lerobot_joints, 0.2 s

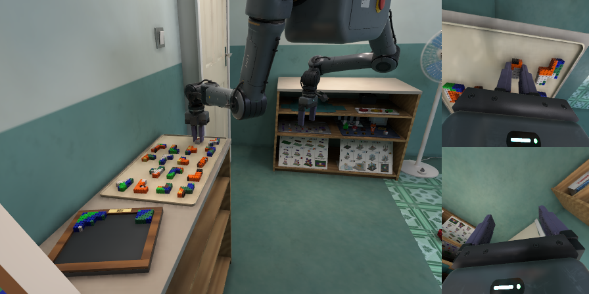R joints -18 43 0 107 -82 -50 96, 267 -379 29, 0 0 -100, 0 100 0, 94. L joints 12 -4 -17 78 27 -91 112, 488 141 24, 0 0 -100, -85 -52 0, 19. Torso joints 502. Base. Camera -403 839 481, 67 -62 -40, -69 -72 -2
{"right_j1.pos": -17.6, "right_j2.pos": 42.6, "right_j3.pos": -0.4, "right_j4.pos": 107.0, "right_j5.pos": -82.2, "right_j6.pos": -49.6, "right_j7.pos": 95.8, "right_grip.pos": 100, "left_j1.pos": 12.3, "left_j2.pos": -3.8, "left_j3.pos": -17.3, "left_j4.pos": 77.6, "left_j5.pos": 27.3, "left_j6.pos": -90.5, "left_j7.pos": 112.0, "left_grip.pos": 21, "t1.pos": 502.1, "forward.pos": 0.0, "left.pos": 0.0, "turn_left.pos": 0.0}

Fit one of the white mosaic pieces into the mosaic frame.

{"right_j1.pos": -17.6, "right_j2.pos": 42.6, "right_j3.pos": -0.4, "right_j4.pos": 107.0, "right_j5.pos": -82.2, "right_j6.pos": -49.6, "right_j7.pos": 95.8, "right_grip.pos": 100, "left_j1.pos": 12.5, "left_j2.pos": -2.5, "left_j3.pos": -18.6, "left_j4.pos": 80.6, "left_j5.pos": 28.2, "left_j6.pos": -93.7, "left_j7.pos": 112.2, "left_grip.pos": 10, "t1.pos": 502.1, "forward.pos": 0.0, "left.pos": 0.0, "turn_left.pos": 0.0}
